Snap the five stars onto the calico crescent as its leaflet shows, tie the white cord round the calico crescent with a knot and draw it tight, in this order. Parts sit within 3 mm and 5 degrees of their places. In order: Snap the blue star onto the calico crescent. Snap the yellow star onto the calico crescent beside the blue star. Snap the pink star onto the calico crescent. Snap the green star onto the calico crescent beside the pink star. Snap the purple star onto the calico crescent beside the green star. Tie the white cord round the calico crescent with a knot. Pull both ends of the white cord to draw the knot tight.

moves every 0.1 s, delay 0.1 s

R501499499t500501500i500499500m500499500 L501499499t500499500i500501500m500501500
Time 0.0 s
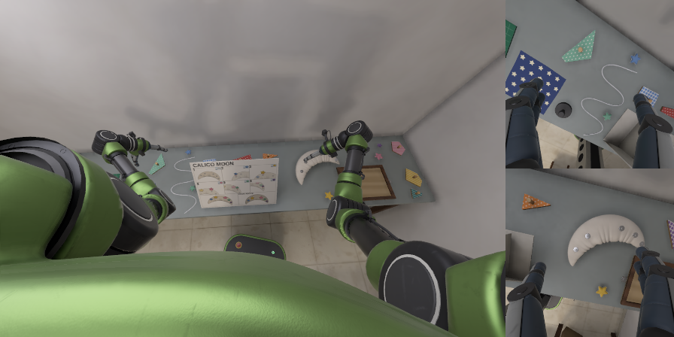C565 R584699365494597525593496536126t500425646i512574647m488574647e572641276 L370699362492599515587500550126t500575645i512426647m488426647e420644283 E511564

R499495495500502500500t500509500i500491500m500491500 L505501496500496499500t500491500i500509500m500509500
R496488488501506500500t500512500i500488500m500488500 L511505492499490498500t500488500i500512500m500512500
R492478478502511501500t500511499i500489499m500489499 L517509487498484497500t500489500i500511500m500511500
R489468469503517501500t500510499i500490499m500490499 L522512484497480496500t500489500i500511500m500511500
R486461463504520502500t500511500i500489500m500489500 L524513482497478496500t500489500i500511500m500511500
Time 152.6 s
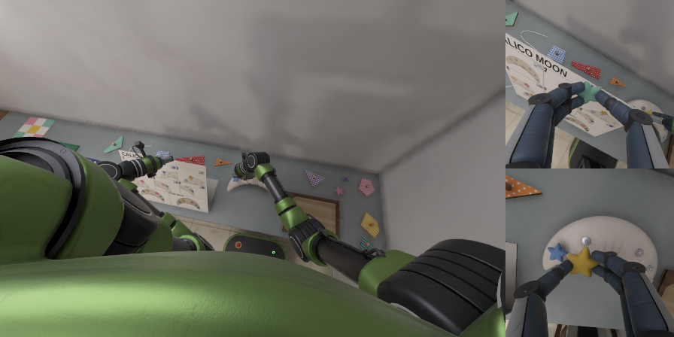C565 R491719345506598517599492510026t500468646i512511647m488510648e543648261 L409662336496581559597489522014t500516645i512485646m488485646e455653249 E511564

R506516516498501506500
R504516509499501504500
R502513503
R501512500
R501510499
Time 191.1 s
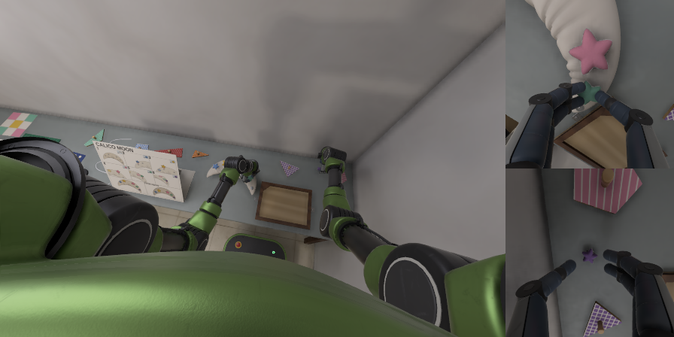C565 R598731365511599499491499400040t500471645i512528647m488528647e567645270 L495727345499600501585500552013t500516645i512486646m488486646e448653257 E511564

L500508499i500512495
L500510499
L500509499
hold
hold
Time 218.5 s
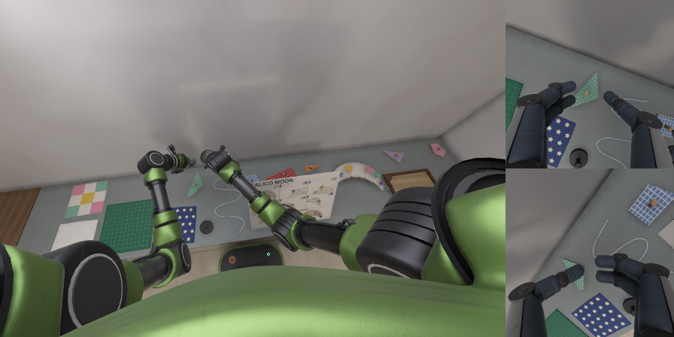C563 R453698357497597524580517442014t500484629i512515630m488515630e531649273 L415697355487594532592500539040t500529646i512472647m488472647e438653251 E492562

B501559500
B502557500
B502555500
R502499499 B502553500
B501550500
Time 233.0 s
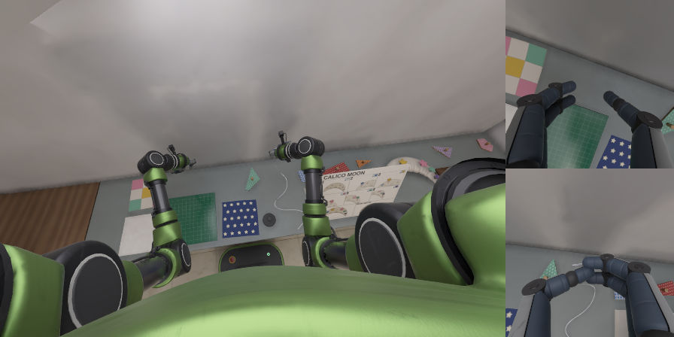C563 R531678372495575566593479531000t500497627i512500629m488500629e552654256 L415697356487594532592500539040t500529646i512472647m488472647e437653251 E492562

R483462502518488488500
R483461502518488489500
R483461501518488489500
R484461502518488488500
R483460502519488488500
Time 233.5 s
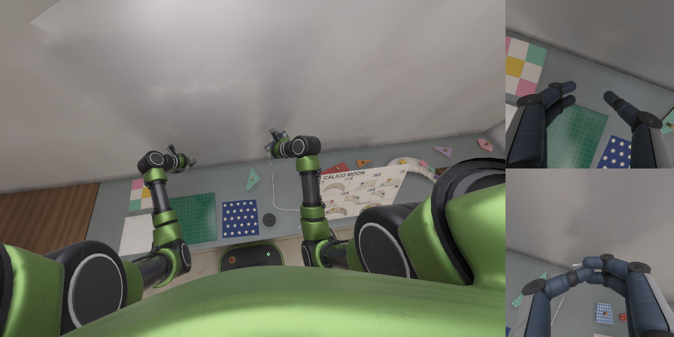C563 R524662373493557582581455538000t500497627i512500629m488500629e552654254 L415697356487594532592500539040t500529646i512472647m488472647e437653251 E492562

R482457503519489488500
R480455502520491489500
R478451503521492489500
R476449503521494489500
R474445503522495490500
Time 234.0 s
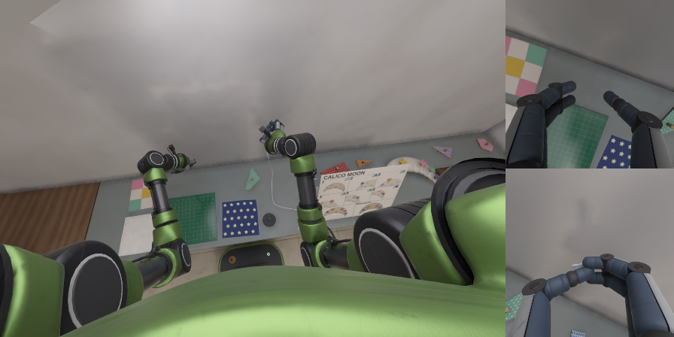C563 R516643375489534593567433533000t500497627i512500629m488500629e552654254 L415697356487594532592500539040t500529646i512472647m488472647e437652251 E492562

R473444503522497490500
R472442503522498491500
R472442504522499492500
R472443503522498492500
R474446503521498492500
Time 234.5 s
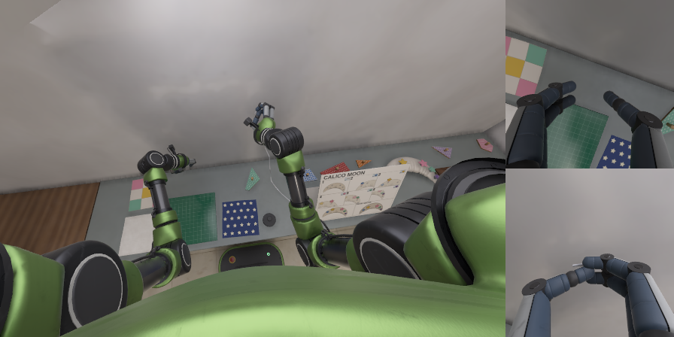C563 R504620377488506599555418512000t500497627i512500629m488500629e549653259 L415697356487594532592500539040t500529646i512472647m488472647e437652251 E492562

R478454502518499493500
R484465502513499495500
R490479501508500497500
R496489500
hold
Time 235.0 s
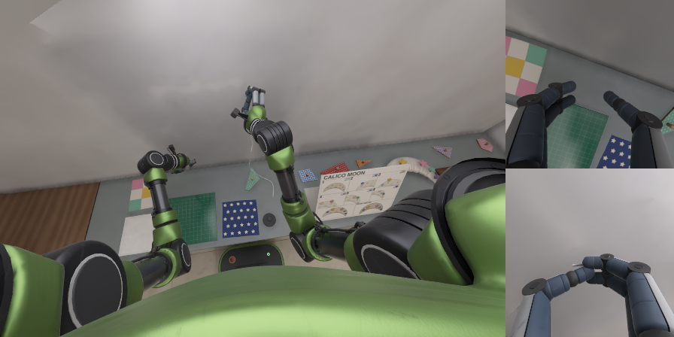C563 R497604378486487598548413496000t500497627i512500629m488500629e545652265 L415697356487594532592500539040t500529646i512472647m488472647e438653251 E492562

hold
hold
hold
hold
hold
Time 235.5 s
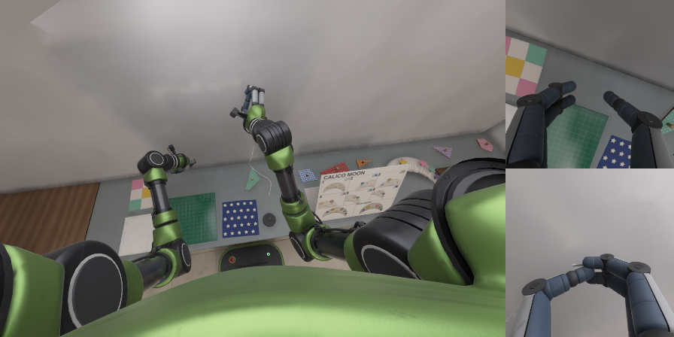C563 R497604378486486598548412495000t500497627i512500629m488500629e545652266 L415697356487594532592500539040t500529646i512472647m488472647e437653251 E492562

R501500498
hold
hold
hold
hold
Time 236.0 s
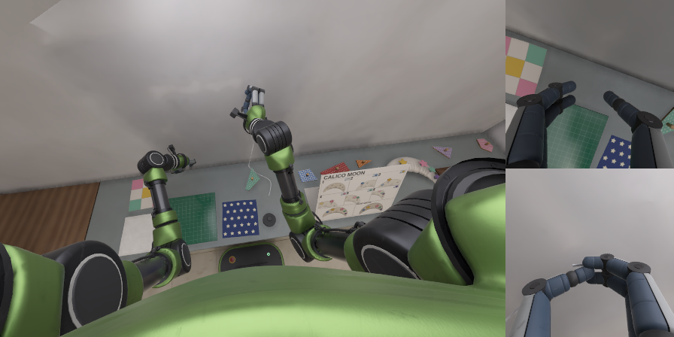C563 R497604378486486598548413495000t500497627i512500629m488500629e545652265 L415697356487594532592500539040t500529646i512472647m488472647e437653251 E492562

hold
hold
hold
hold
B500498500
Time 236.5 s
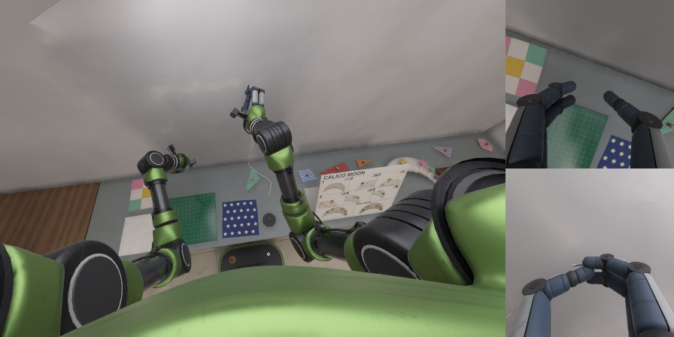C563 R497604378486487598548413495000t500497627i512500629m488500629e545652265 L415697356487594532592500539040t500529646i512472647m488472647e438653251 E492562

B500494500
B500489500
B500484500
B499479500
B499474500
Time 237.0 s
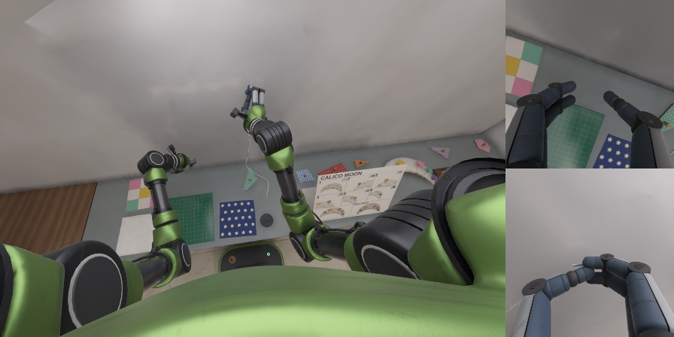C563 R497604378486487598548412495000t500497627i512500629m488500629e545652265 L416697356487594532592499539040t500529646i512472647m488472647e437653251 E492562

B499470500
B499466500
B499462500
B499458499
B499454499
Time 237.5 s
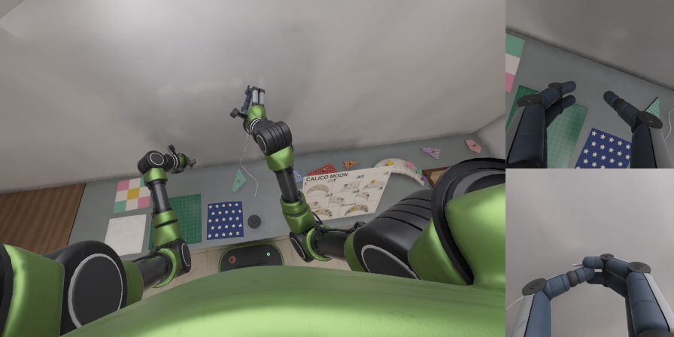C562 R497604378486486598548412495000t500497627i512500629m488500629e543652265 L415697356487594532592500539040t500529646i512472647m488472647e436653250 E492562

B499450500
B499446500
B499443500
B499440499
B499437500
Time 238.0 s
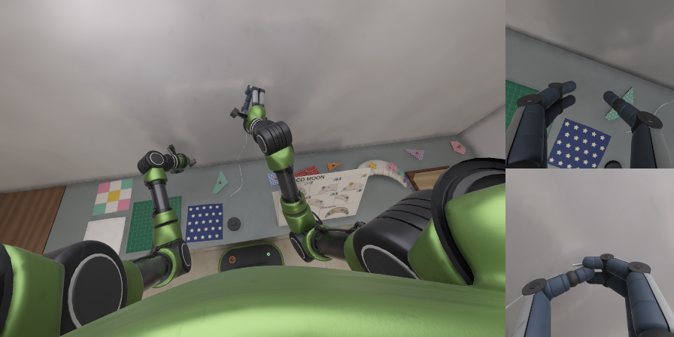C563 R497604378486486598548412495000t500497627i512500629m488500629e542652265 L415697356487594532592500539040t500529646i512472647m488472647e435653250 E492562

B498435500
B498432500
B498430499
B499428499
B499427499
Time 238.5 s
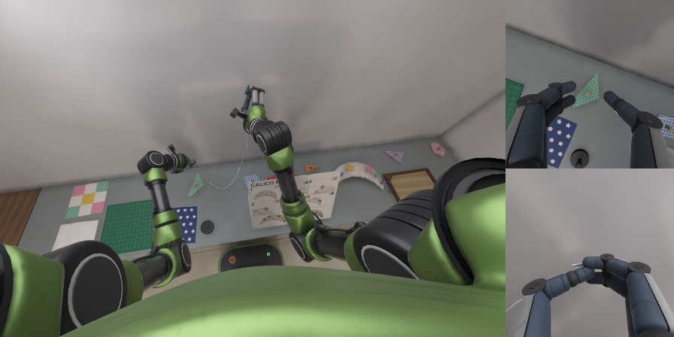C563 R497604378486486598548412495000t500497627i512500629m488500629e541652265 L415697356487594532592500539040t500529646i512472647m488472647e434653250 E492562

B498425500
B498424500
B498423500
R502499498 B498423499
B498423499
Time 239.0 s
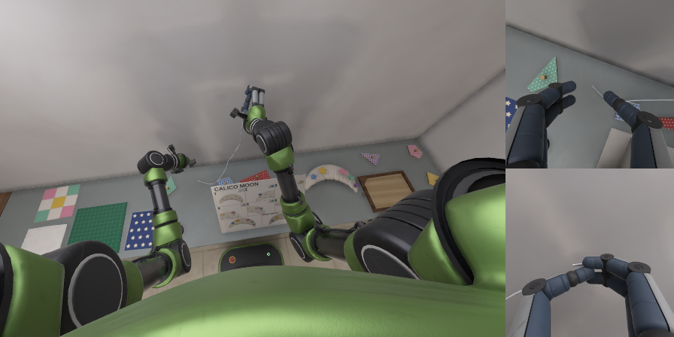C563 R497604378486486598548412495000t500497627i512500629m488500629e541652265 L415697356487594532592500539040t500529646i512472647m488472647e434653250 E492562

B499423500
B499423500
B498424500
B498425499
B498426499
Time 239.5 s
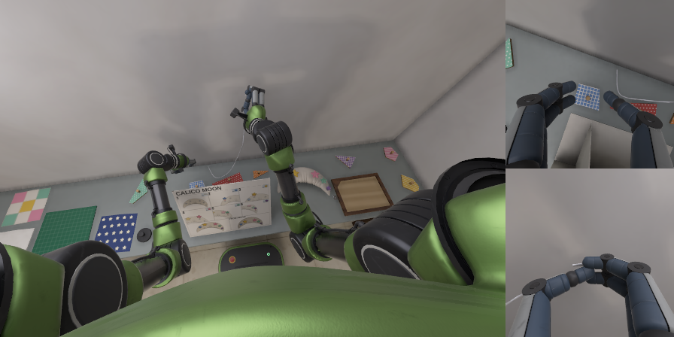C563 R497604378486487598548413495000t500497627i512500629m488500629e541652265 L415697355487594532592500539040t500529646i512472647m488472647e433652250 E492562

B498428499
B498430500
B499432500
B499434500
B499437500
